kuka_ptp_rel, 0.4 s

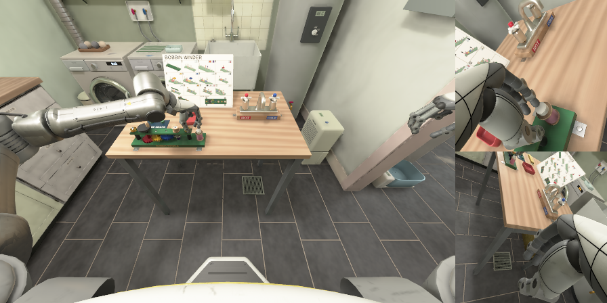R joints 73 108 -74 86 140 -73 -65, 493 -616 202, 0 0 -100, 57 82 0, 29, tips 15 28 134, 25 73 135, 7 73 135, -11 43 71. L joints 65 62 -63 118 65 -57 34, 647 150 93, 0 0 -100, -76 65 0, 28, tips 15 -29 134, 26 -76 137, 6 -71 135, -11 -44 71. Torso joints 635. Base. Head 0 48. Camera 134 -1 512, 67 0 -75, 0 -100 0

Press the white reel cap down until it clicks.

R: PTP_REL {A1 0.02, A2 0.01, A3 0.02, A4 0.04, A5 -0.03, A6 -0.01, A7 0.06}
R: GRIP(29.0)
L: PTP_REL {A1 0.94, A2 0.49, A3 -1.06, A4 0.15, A5 0.34, A6 0.68, A7 0.37}
L: GRIP(26.1)
L: SET_index({index_x -0.9, index_y 2.7, index_z -1.4})
